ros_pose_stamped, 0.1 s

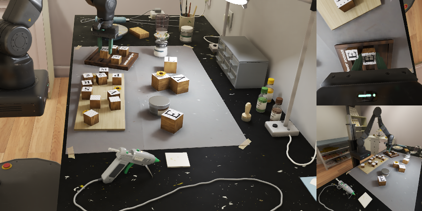R 413 278 70, -3 1 -100, -93 37 3, 37. Base. Camera 371 -1443 764, 15 86 -49, 99 -15 5
pose: {position: {x: 0.4133, y: 0.2775, z: 0.0701}, orientation: {x: 0.561, y: -0.828, z: -0.013, w: 0.009}}
gripper: {position: 0.0371}
base: {forward: 0.0000, left: 0.0000, turn_left: 0.000}

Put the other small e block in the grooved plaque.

pose: {position: {x: 0.4154, y: 0.2772, z: 0.0562}, orientation: {x: 0.560, y: -0.827, z: -0.049, w: 0.034}}
gripper: {position: 0.0273}
base: {forward: -0.0002, left: 0.0002, turn_left: 0.000}
